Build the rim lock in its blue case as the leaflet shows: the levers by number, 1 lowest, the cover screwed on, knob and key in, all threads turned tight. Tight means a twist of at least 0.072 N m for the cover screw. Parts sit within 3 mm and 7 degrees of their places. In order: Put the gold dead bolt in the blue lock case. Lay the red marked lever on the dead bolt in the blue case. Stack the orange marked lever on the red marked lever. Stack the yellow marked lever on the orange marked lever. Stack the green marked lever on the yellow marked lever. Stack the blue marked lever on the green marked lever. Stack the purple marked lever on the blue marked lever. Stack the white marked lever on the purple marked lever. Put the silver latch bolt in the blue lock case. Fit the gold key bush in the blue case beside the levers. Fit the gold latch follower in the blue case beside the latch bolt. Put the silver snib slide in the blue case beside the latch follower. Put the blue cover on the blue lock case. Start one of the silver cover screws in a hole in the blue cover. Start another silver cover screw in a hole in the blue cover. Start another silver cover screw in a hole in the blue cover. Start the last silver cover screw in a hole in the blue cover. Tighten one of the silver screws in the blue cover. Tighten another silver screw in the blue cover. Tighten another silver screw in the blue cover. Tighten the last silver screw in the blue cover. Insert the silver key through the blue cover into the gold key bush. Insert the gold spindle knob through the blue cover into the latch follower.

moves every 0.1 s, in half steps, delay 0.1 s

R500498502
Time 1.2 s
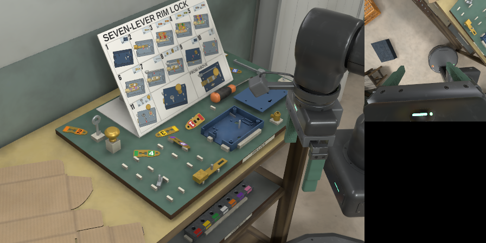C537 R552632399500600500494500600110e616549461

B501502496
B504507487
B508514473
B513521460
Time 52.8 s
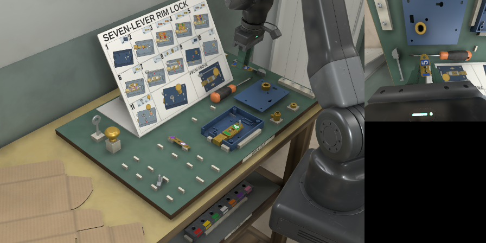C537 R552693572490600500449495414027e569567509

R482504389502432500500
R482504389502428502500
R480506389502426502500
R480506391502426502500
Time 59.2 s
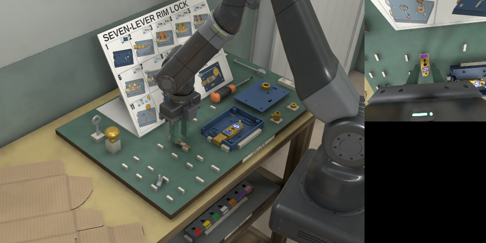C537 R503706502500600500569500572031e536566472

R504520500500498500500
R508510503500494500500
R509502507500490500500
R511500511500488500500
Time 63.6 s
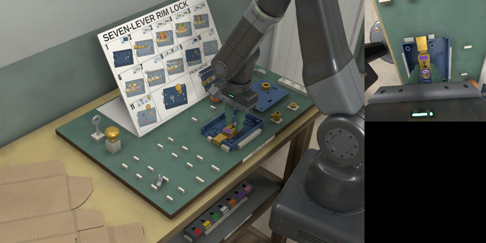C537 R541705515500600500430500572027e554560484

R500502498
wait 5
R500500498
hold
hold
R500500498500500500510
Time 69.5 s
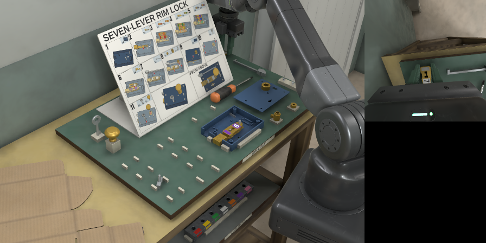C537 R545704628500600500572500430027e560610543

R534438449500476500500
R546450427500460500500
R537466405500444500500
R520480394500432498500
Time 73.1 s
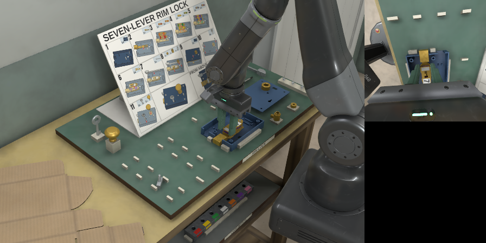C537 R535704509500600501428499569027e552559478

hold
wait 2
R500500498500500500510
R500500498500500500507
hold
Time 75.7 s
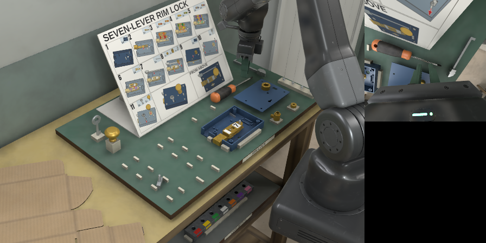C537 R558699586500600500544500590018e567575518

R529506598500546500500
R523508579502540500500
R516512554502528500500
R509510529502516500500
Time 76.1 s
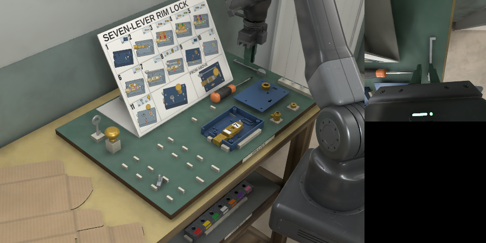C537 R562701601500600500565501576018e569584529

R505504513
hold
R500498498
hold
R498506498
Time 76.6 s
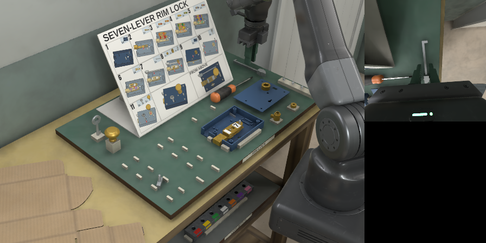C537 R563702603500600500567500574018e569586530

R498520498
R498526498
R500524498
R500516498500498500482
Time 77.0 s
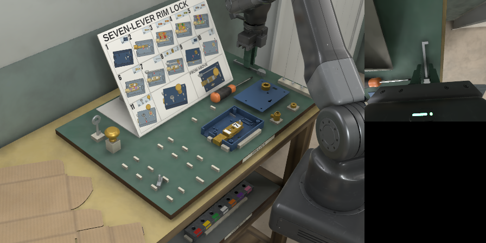C537 R562707603500600500567500574018e568588532

hold
hold
hold
hold
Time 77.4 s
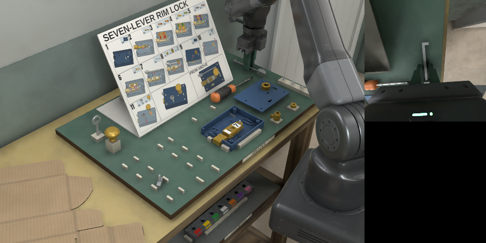C537 R562708603500600500566500575005e568589533

hold
R502492498
R502480498
R499462490500504500500
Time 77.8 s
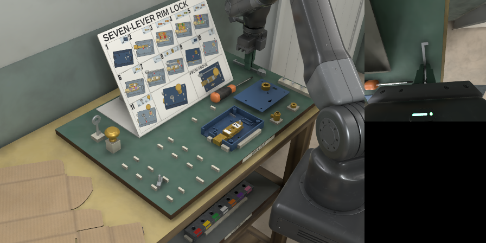C537 R563707603500600500566500575005e569588532

R492444479500512500500
R483442454500524498500
R474452425500540498500
R466470404500552500500
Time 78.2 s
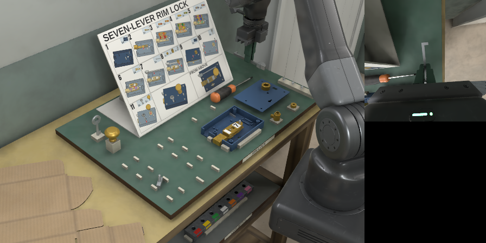C537 R560697596500600500576499565005e568578522

R463486395500556500500
R463496393498558500500
R463498393498558502500
R463498395500558502500
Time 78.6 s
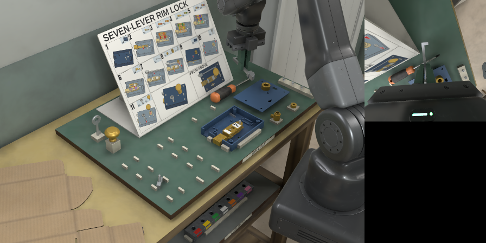C537 R552694574500600500596499528005e565568509

R461498395500558500500
R461498393500558500500
R461496393500558500500
R463498393500558502500
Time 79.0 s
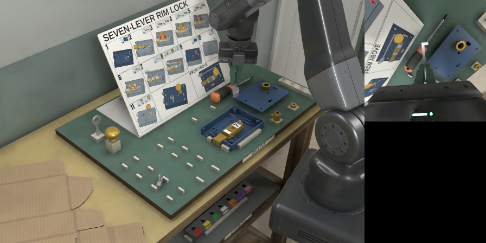C537 R543694552501600501599500485005e561562495

R463500393498558502500
R465504398498556502500
R466512404500554500500
R472522424500542500500
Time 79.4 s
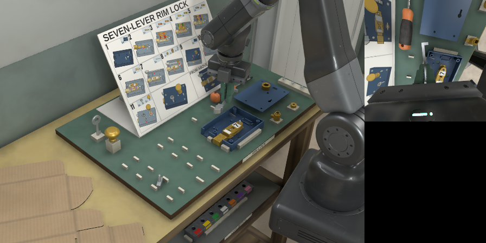C537 R534696527501600501581500441005e557559484

R483530454498526502500
R492526479498512502500
R499512494
hold
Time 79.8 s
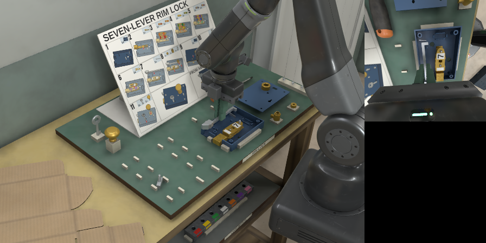C537 R531701521500600500573500432005e553560483

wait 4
R502498500
hold
R500500500500502500500
hold
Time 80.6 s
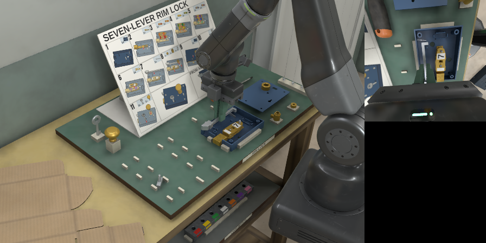C537 R531701521500600500573500432005e553560483

hold
R502504498
R502512498500502502500
R502516498
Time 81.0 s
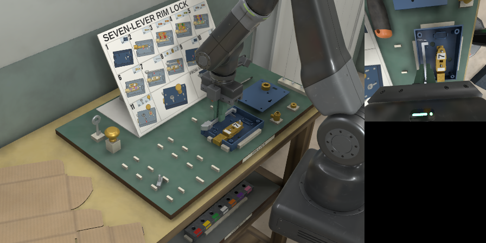C537 R531702521500600500572500431005e552561484

R502518500
R502522500
R500524498
R500514498
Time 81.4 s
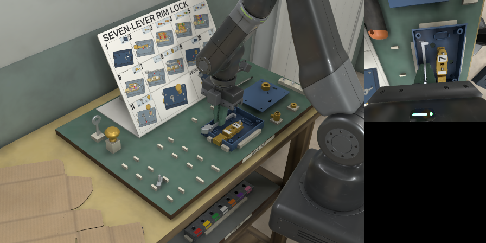C537 R531707521500600500572500431005e548564487

hold
hold
R500500498498500502510
R500500498498500502505
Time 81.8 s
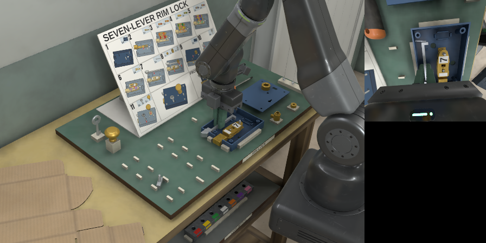C537 R531707521500600500572500431005e548564487

hold
R500500500
R500494502
R500480502
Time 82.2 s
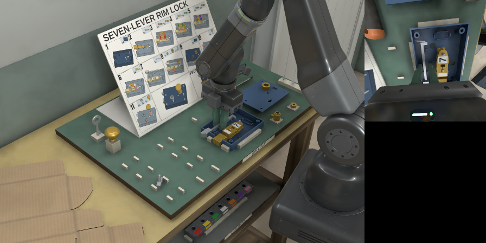C537 R531707521499600500572500431010e548564487

R500466500
R502456498
R518456504502488500520
R544466517502466500500
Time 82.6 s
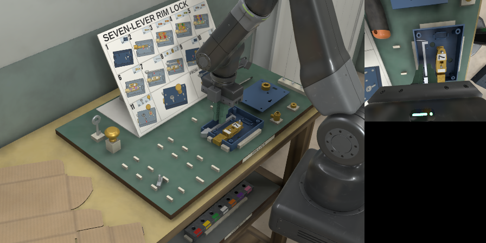C537 R532700521499600500573500431010e555559483

R569480528500448500500
R583492535500436500500
R590500538500430498500
R592502538500428498500
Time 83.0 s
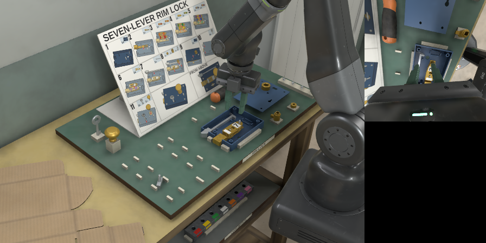C537 R547696528499600500594501466030e565557486

R592502538500430498500
R590502538502430498500
R590504538502428500500
R592504538500428500500
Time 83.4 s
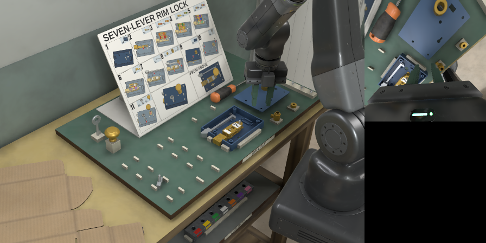C537 R569697537499600500597501525030e574557493

R589504536500432498500
R581506533502438498500
R565510527502448498500
R546514519500464498500
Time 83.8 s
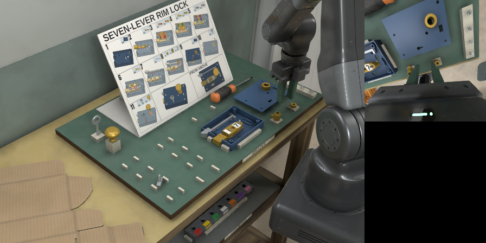C537 R587699544499600500576501566030e582559500

R525512511500480498500
R510506503
hold
hold
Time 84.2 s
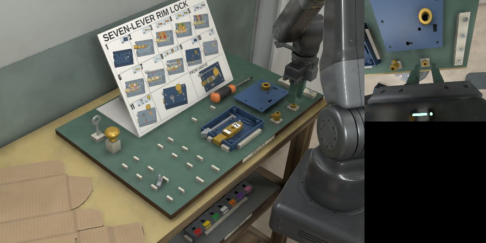C537 R590701546500600500569500572030e583560503

hold
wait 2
R496500498
hold
hold
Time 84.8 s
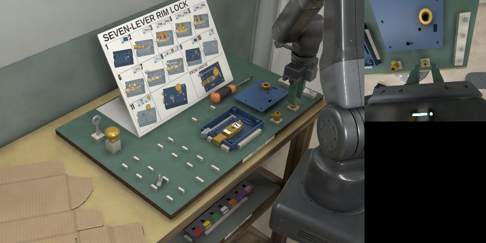C537 R590701546500600500569500572030e583560503

R500498496
hold
R500500498
R500512500500498500500
R500526500
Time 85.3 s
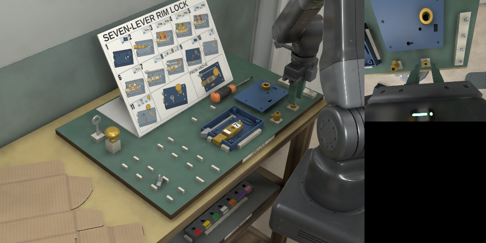C537 R590702545500600500569500572030e583561504

R500528500
R500520498
R500510496
hold
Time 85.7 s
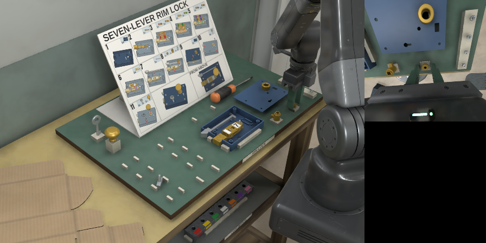C537 R590706546500600499569500573030e582564508

hold
R498500498502500500470
hold
R500498498
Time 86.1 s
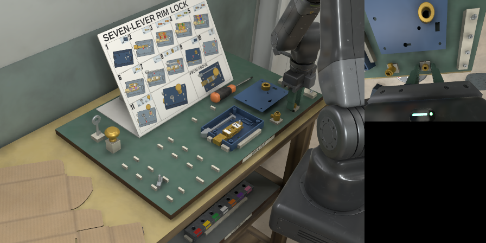C537 R590707545500600500569500573030e582564508

hold
hold
hold
hold
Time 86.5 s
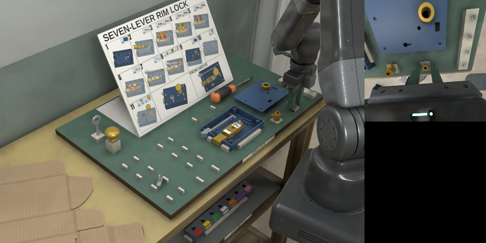C537 R590706546500600500569500573017e582563508

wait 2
R500488498
R496476496
R487464489
R474460477
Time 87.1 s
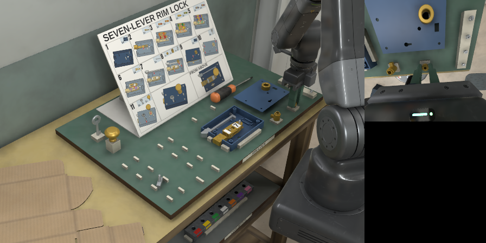C537 R589703545500600500569500573017e582561503

R454466459
R436476445
R427488436
R425496435
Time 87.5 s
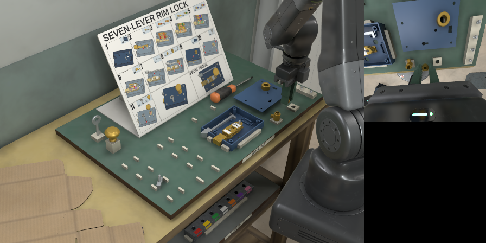C537 R576697534500600501569499572017e577556491

R425500435
R425500433
R425500433
R425502435
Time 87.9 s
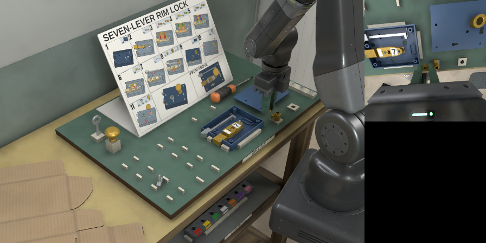C537 R560697520501600501569499572017e569554482

R430506440
R437512447
R456518463
R474522479
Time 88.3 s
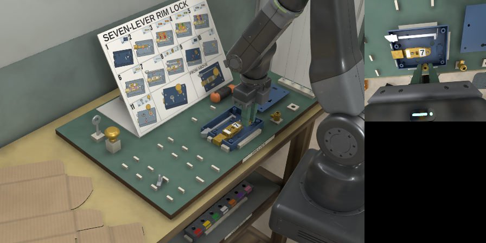C537 R547699510500600501569499573017e561555477

R489516491
hold
hold
hold
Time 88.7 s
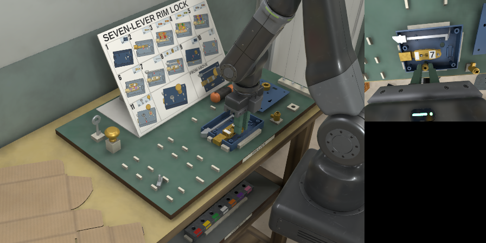C537 R545701508500600500569500573017e559556478

hold
hold
R502498500
hold
R502500500
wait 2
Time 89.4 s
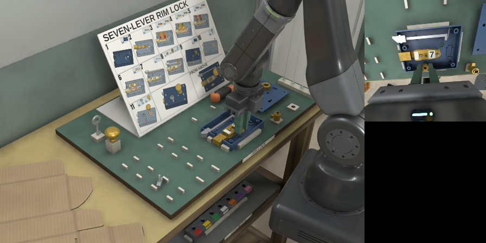C537 R545701509500600500569500573017e559556478

hold
R502506498
R502514498
R502516500498500500500
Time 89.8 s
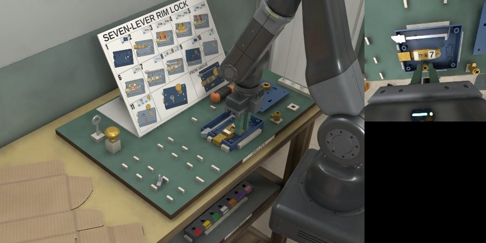C537 R546703509500600500569500573017e557557479

R500516500
R500520500
R500522498
R502514498
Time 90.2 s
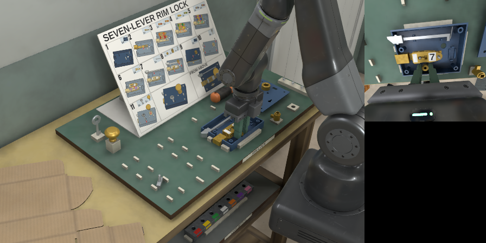C537 R546707509500600499569500572017e553560483

hold
hold
R500500498500500500510
R500500498500500500509
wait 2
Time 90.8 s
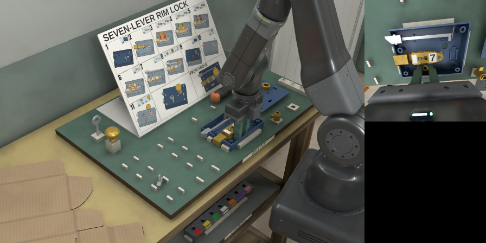C537 R545708509500600499569500572017e552561483

hold
hold
R502492500
R502480500
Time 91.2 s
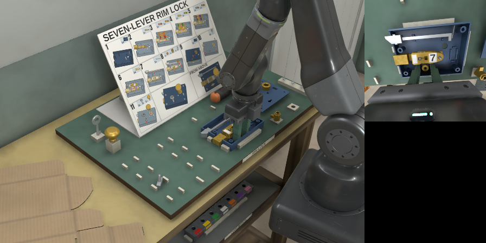C537 R546707509500600499569500572026e553560483

R500466500
R500454498
R513454508500480500505
R535464526500446500500
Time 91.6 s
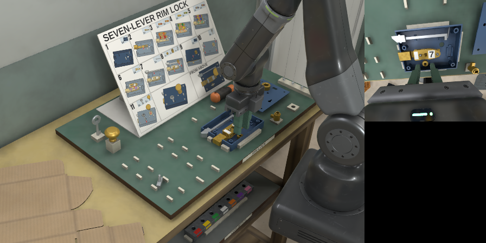C537 R548698510500600499560500580026e562555477

R552476540500420500500
R560488543500410500500
R564496543500406500500
R564498543500404500500
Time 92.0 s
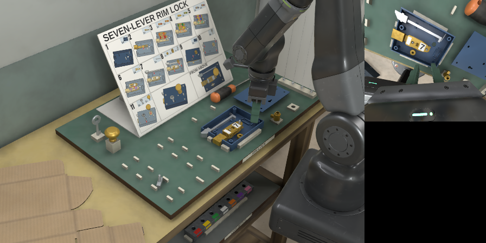C537 R560695520500600499497501600031e570553480

R563500545502404498500
R563502545502404498500
R554508538500416500500
R541512529500436500500
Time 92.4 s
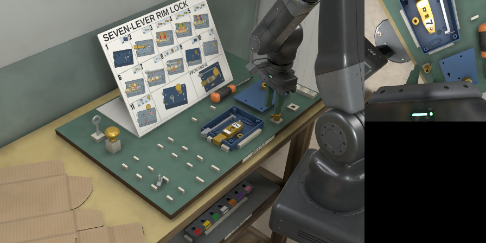C537 R573696528500600499437501577031e575554487

R526512517502460498500
R511506507502482498500
hold
hold
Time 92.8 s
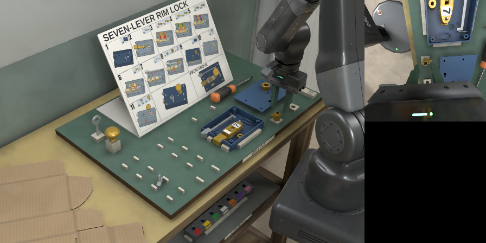C537 R575698530501600500427500569031e576555490

hold
hold
R500514498
R500526500
R500528500
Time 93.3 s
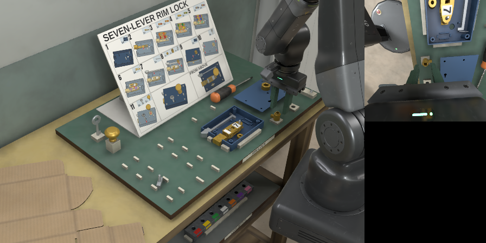C537 R575701530501600500427500569031e574557493

R500522498
R500512498
hold
hold
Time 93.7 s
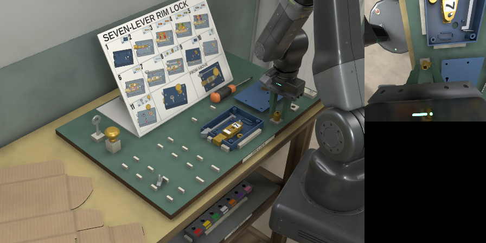C537 R575704530501600500427500569031e573559497

R500498496500502502469
hold
R500500498500500500500
hold
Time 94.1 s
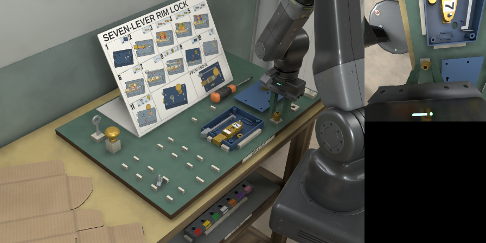C537 R575704530500600500428500569031e573559496

hold
hold
hold
hold
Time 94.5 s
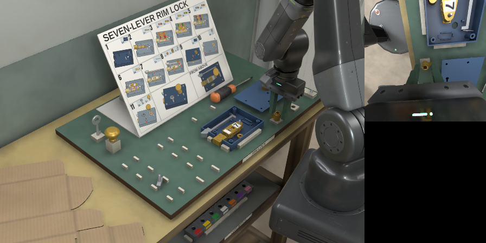C537 R575704530500600500428500569018e573559497

hold
hold
R500496498
R500488498
R496478498
